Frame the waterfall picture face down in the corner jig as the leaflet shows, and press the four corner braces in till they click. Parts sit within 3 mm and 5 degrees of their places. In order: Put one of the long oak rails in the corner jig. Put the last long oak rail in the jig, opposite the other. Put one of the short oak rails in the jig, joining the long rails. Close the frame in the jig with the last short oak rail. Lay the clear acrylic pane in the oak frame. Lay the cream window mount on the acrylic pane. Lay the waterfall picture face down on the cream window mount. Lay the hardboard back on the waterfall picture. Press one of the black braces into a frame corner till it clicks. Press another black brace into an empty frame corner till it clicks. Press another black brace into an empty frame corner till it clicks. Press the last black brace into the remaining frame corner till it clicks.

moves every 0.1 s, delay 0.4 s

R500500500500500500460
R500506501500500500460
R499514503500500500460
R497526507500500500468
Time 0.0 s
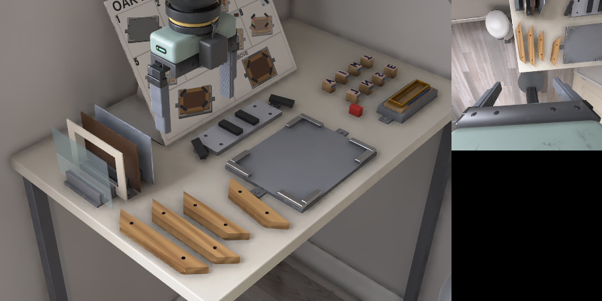C537 R490630445500600500569500572110e558555387

R497536510
R497544512
R496546512
R495547512
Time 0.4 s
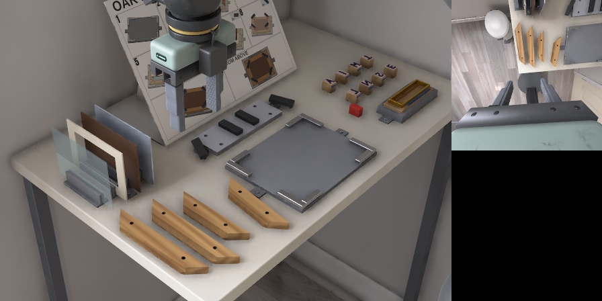C537 R489635446500600500569500573044e557555388

R496548512
R496547513
R496547512
R497546512
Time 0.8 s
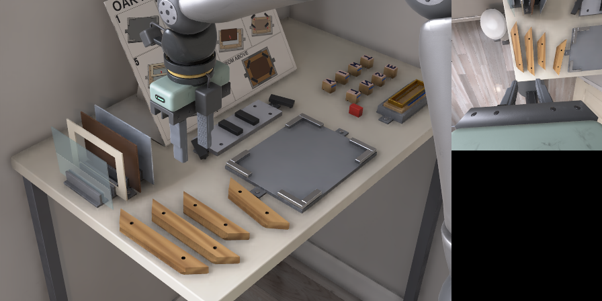C537 R488654451500600500569500573037e550558395

R497543512
R497536510
R497526506
R499514503
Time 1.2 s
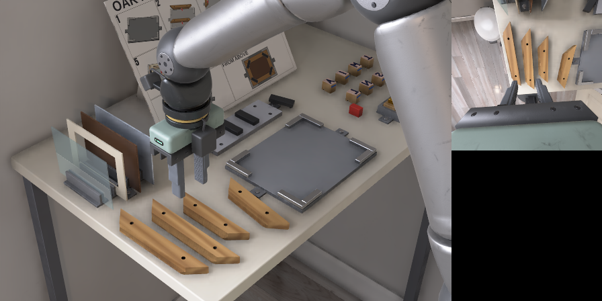C537 R486676456500600500569500573037e541564404

hold
R500500500
hold
hold
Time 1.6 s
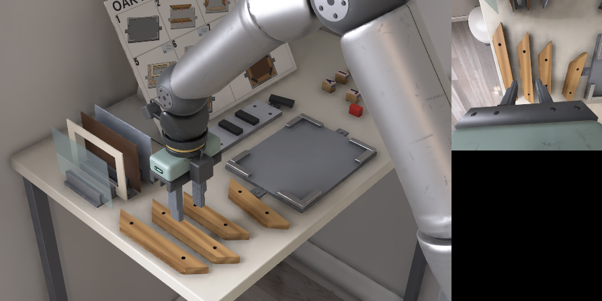C537 R485690460500600500569500573037e533571412

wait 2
R500507500
R500514500
R499519500
R500521500500499500500
R500518500
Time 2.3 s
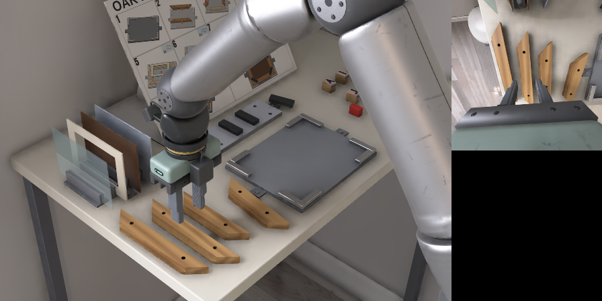C537 R485690460500600500569500573037e533571413

R500513500
R500507500
hold
hold
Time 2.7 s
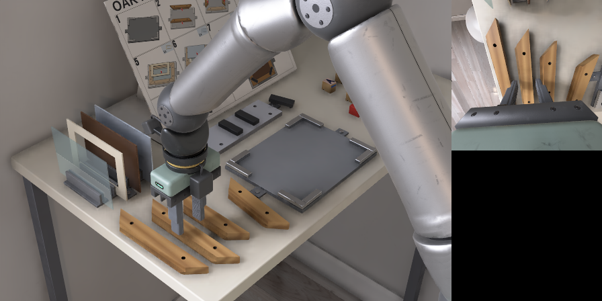C537 R485698460500600500568500573037e530575416

hold
R500500500500500500462
hold
hold
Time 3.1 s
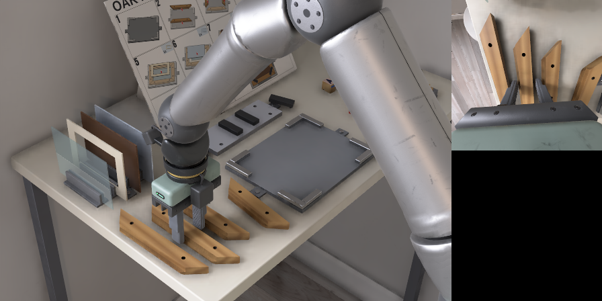C537 R485702460500600500568500573037e528576417

hold
R500494500
R500485500500501500500
R507478504500505500500
R518474512500512500500
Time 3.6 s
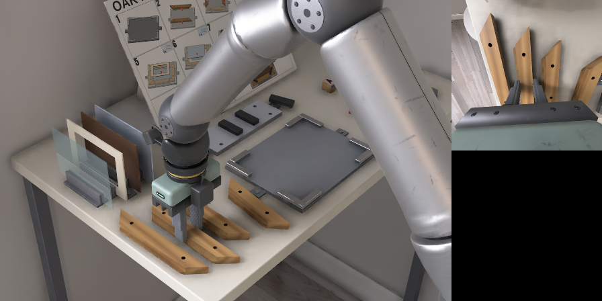C537 R485702460500600500568500573025e528576417

R529479519500519500500
R537490525500524500500
R541498528500527500500
R542500529500528500500
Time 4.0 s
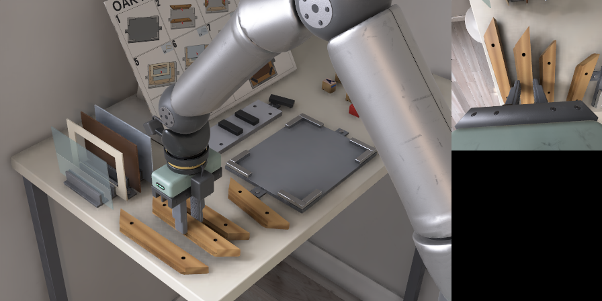C537 R486696461500600500571500571025e531573415

R543500529500528500500
R542500529500528500500
R542500529500529500500
R542500528500528500500
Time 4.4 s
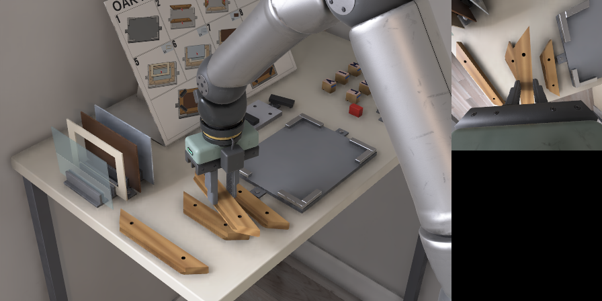C537 R501690471500600500591500542025e538570416

R543500528500528499500
R542500528500528499500
R540502528500527500500
R539503527501526500500
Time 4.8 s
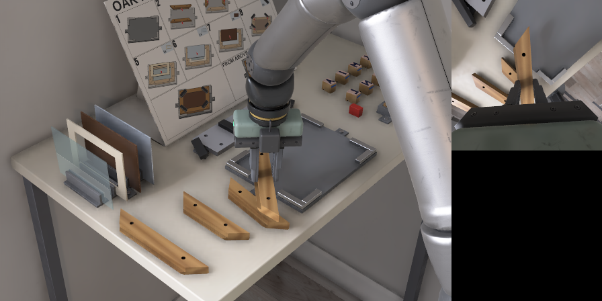C537 R520690484500600500600500499025e542571421

R531507520501520500500
R517513511500511500500
R507513505500505500500
hold
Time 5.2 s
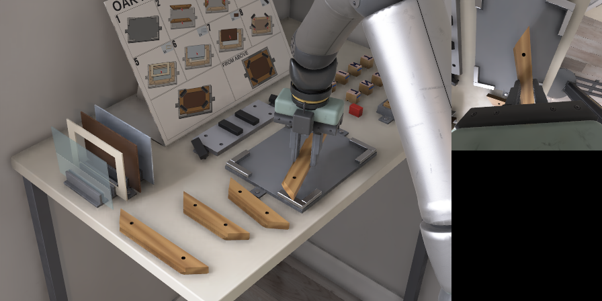C537 R536690496500600500593500462025e545575428

hold
hold
hold
hold
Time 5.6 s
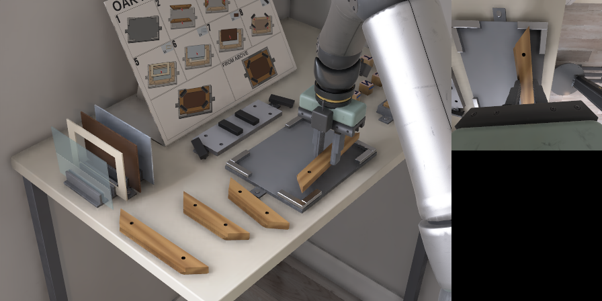C537 R547695503500600500580500440025e546579434

R500500500
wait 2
R500504500
R500507499499500499500
R500508499
R500507500
R502504498500502500500
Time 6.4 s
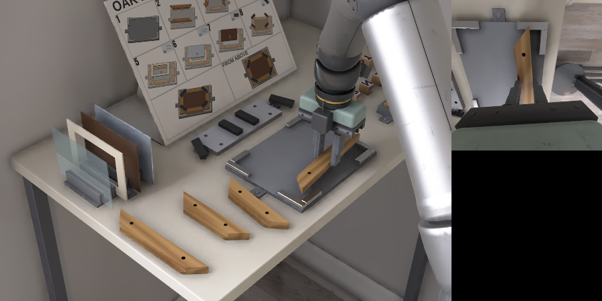C537 R547695503500600500580500440025e546579434

R504503496500505500500
R505502496500506501500
R504500496500506500500
R503500497500504500500
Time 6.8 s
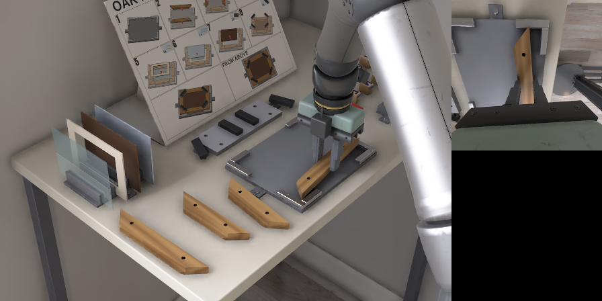C537 R547698503501600499580499439025e545581435

R501501498
R501501499
hold
hold
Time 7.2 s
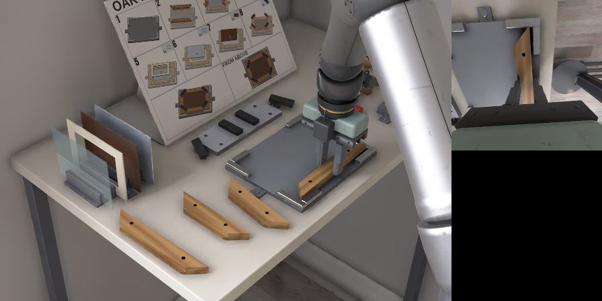C537 R549699501500600500575499434025e545580434

R500501499500500499513
hold
R500501500
hold
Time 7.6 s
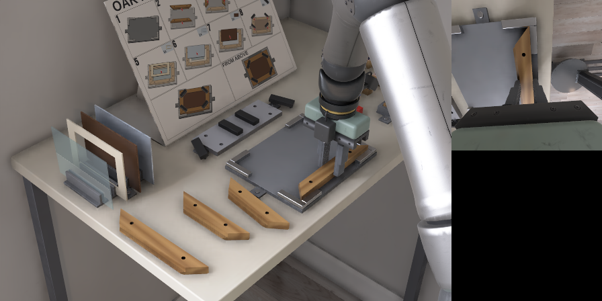C537 R549700501500600499573500432025e546580434

hold
hold
R499490499500499500500
R496481497500497500500
R485478491500491500500
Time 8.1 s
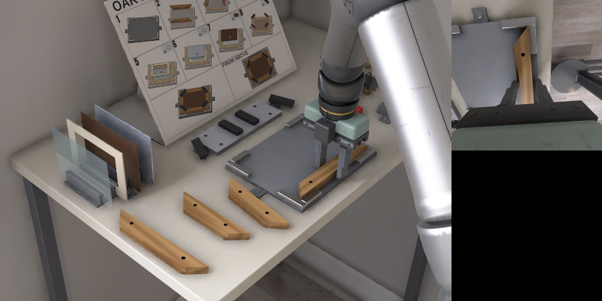C537 R549700501501600499573499432038e545580434

R473480485500484500500
R463488479500479500500
R459496475500476500500
R457500475500475500500
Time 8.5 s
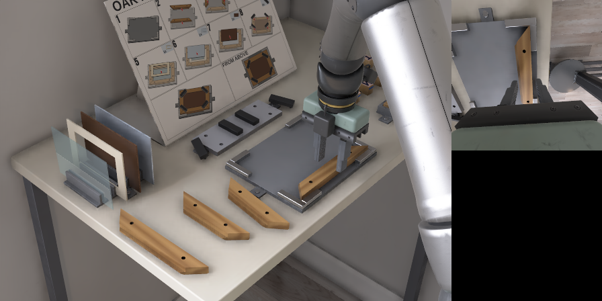C537 R548696500501600499575499433038e546578432

R456500475500475500500
R456501474500475500500
R457500474499475501500
R457500475499475501500
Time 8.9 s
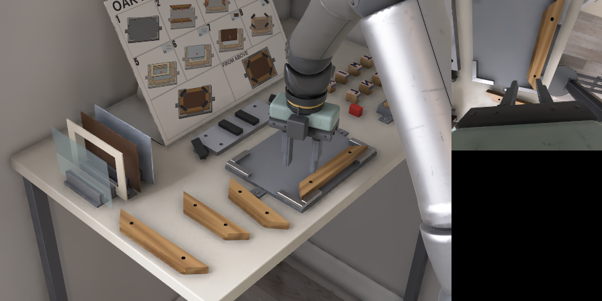C537 R531690490501600500593499463038e543573423

R457500475500475500500
R456500474500475500500
R457500475500475500500
R457501475500475500500
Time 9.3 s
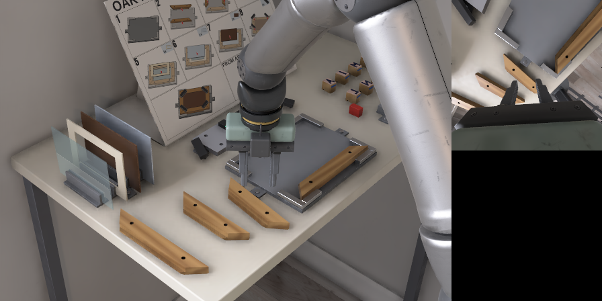C537 R512690478500600500600500501038e539571418

R457500475500475501500
R459500476500476501500
R462500477499478500500
R470500482499483500500
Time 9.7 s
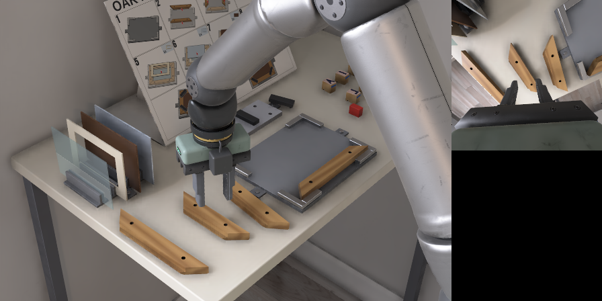C537 R493690467501600500592499540038e534571414

R480500489500488501500
R491500495500494501500
R497501498500498500500
hold
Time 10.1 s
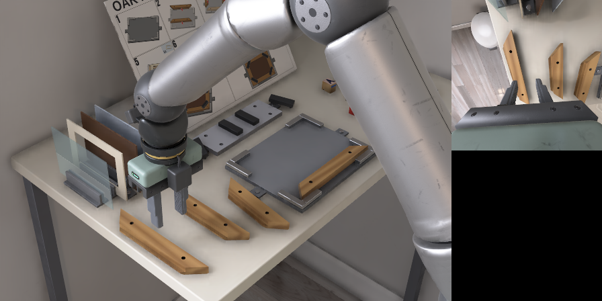C537 R475690456500600500572500569038e528573411

hold
hold
R500506500
R500513500
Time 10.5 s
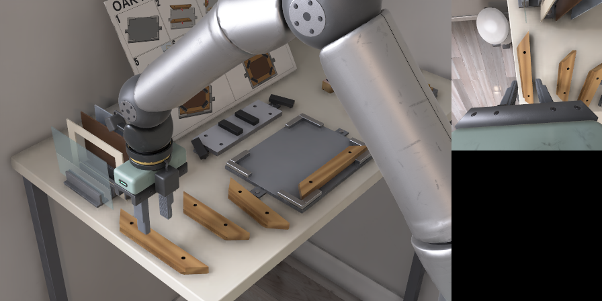C537 R472690454500600500566500575038e527574411

R500519500
R500521500
R500518500
R500513500
R501507500
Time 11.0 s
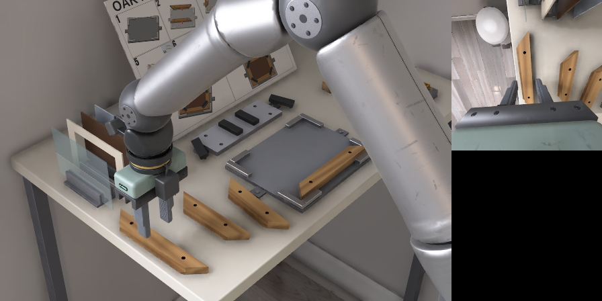C537 R472693454500600500566500575038e525575412

hold
R500500500
hold
R500500500500500500462
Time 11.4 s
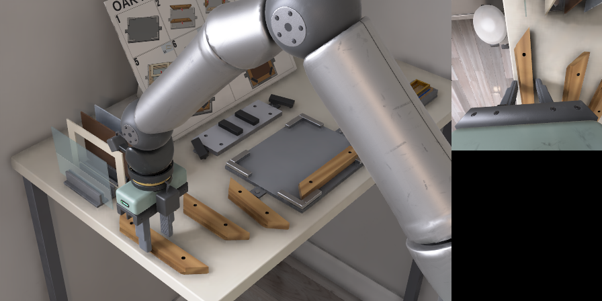C537 R472700454500600500566500575038e522579414

hold
hold
hold
R500498500
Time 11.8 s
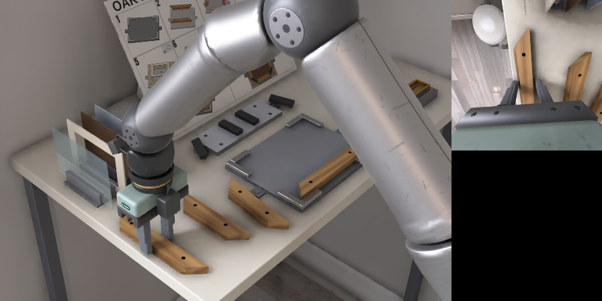C537 R472702454500600500566500575038e522579415

R500489500
R502479502500498500500
R511472509500492500500
R520469517500486500500
R530475526500480500500
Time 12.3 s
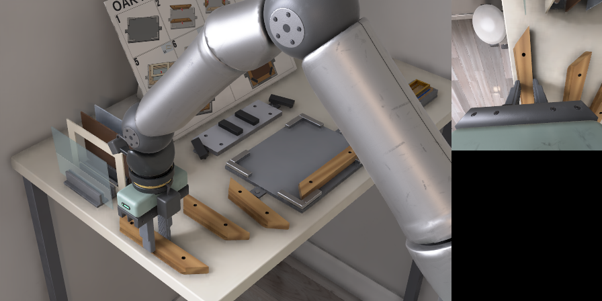C537 R472701454500600500566500575025e522579415

R537483531500475500500
R539488534500472500500
R538488535500471500500
R537491536500472499500
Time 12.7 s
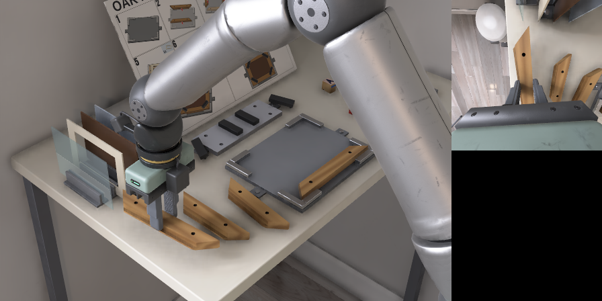C537 R476690458500600500557500582025e530573413

R537495538500472499500
R535499540500471500500
R533502542501471500500
R531506542501472500500
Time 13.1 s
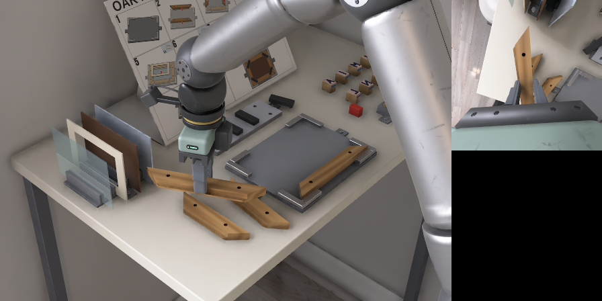C537 R493683473499600500519500598025e542571419

R528509543500472500500
R527511544500472500500
R526513544500473500500
R525514542501474500500
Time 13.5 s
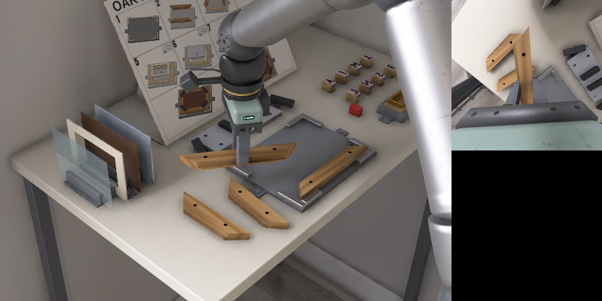C537 R508683491500600500476500597025e551574429

R522515538501477500500
R514517525500485500500
R507518512500493500500
R501511503501497500500
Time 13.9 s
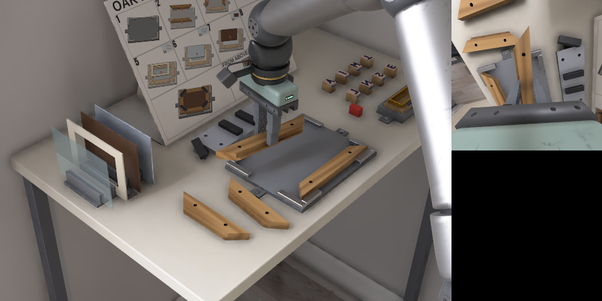C537 R519687508500600499442501581025e558583442

R500503500
hold
hold
hold
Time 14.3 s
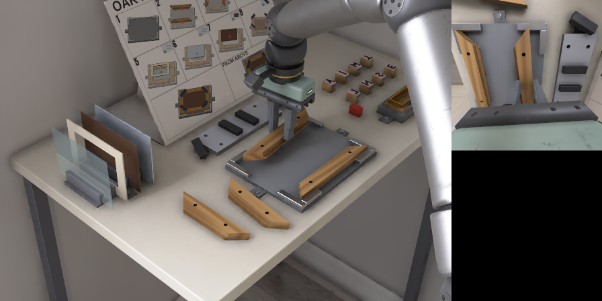C537 R527694521500600499421501562025e562593451

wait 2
R500503500
R499507500499500500500
R499508500
R499507500
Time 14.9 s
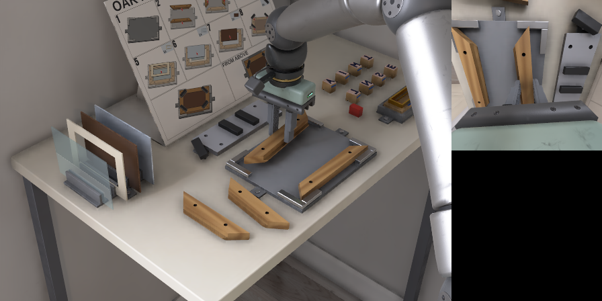C537 R527696522500600500420500560025e562593451

R498504502500502500500
R496504504501505500500
R495502504501507500500
R496500504500506500500
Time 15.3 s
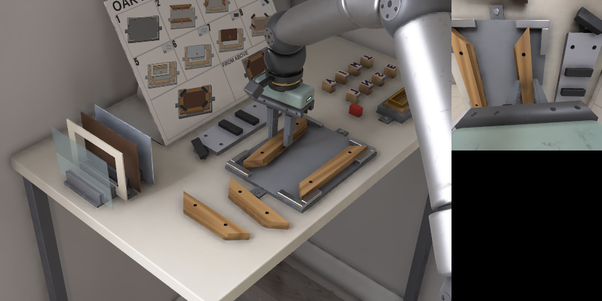C537 R527698522500600499420501560025e562595452

R497501503500504500500
R498502502500502500500
hold
hold
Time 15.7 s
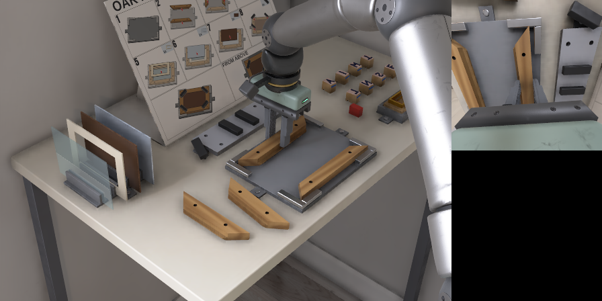C537 R525699523500600500425500566025e560596453

R499501500499500501513
hold
hold
R500499500500500500500
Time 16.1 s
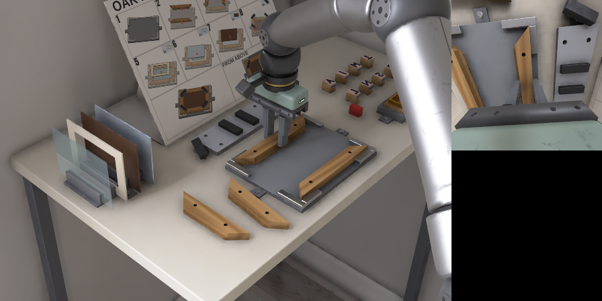C537 R525700524501600500427501568025e559597453

hold
R500500500
hold
hold
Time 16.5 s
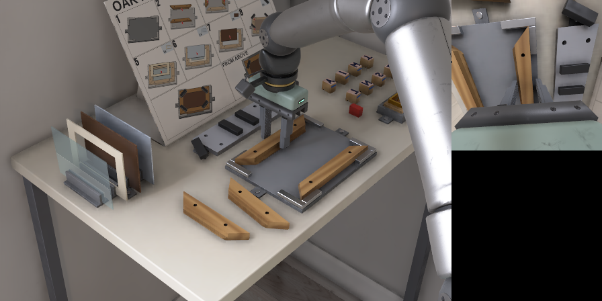C537 R524700524500600499427501568038e559598453

hold
R500490499500501500500
R499480495500505500500
R495477484500517500500
R492481472500530500500
R490489465500538500500
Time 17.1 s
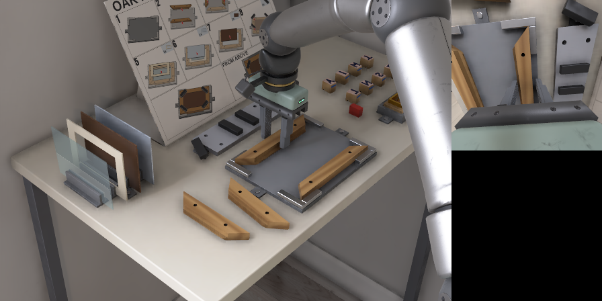C537 R524699524500600499427501568038e559597453

R490496462500541500500
R489500461500542500500
R489500461500542500500
R489500461499542500500
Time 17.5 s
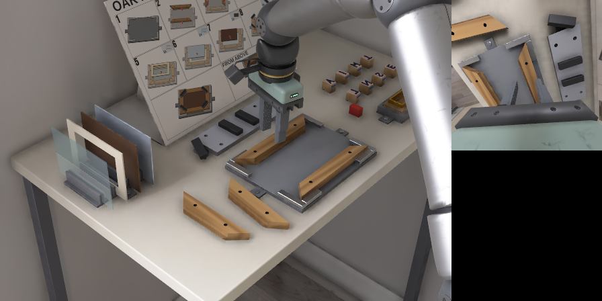C537 R522690515500600500453500588038e558588447

R489500461499542500500
R490500462500541500500
R490500465500538500500
R492500473499530500500
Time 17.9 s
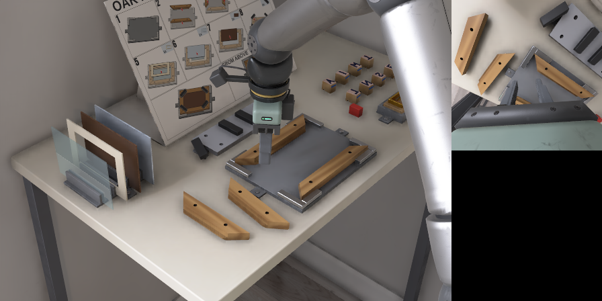C537 R518690498500600500516500599038e551578435

R495500482499521500500
R498500491499511500500
hold
hold
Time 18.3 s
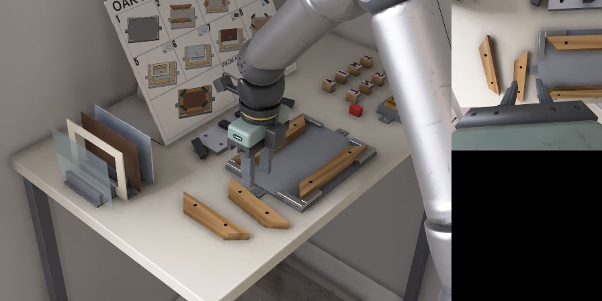C537 R513690482500600501568500573038e545571423

R500507500
R500514499
R500519500
R500521500
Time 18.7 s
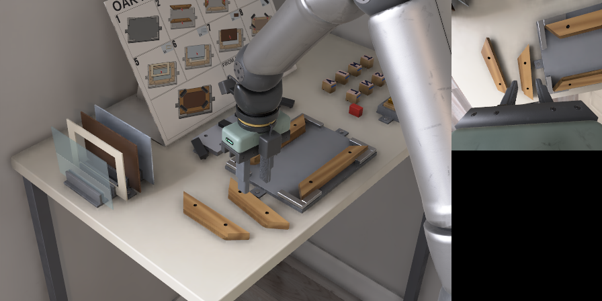C537 R512690478500600500578501562038e544570420

R500519500
R500513500
R500507500
hold
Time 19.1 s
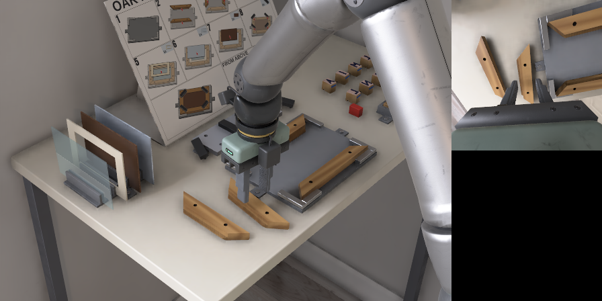C537 R512695478500600500578501562038e542572422

hold
hold
R500500500500500500462
hold
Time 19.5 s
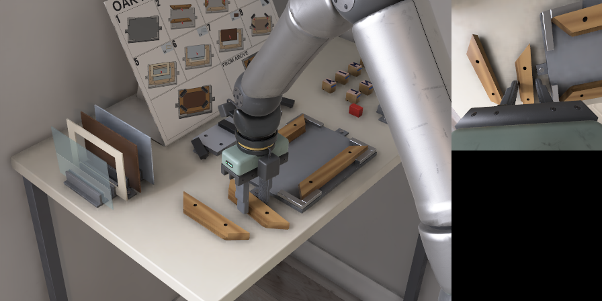C537 R512702478500600500578501562038e540575425

hold
hold
R500494500
R500485501
R505477507501499500500
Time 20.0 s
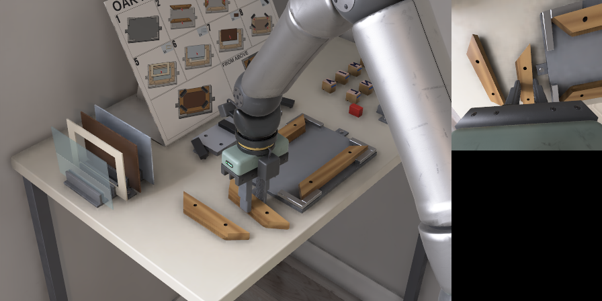C537 R512702478500600500578501562024e540575425

R514474517
R523478527500498500500
R529489535499497500500
R531498540500497500500
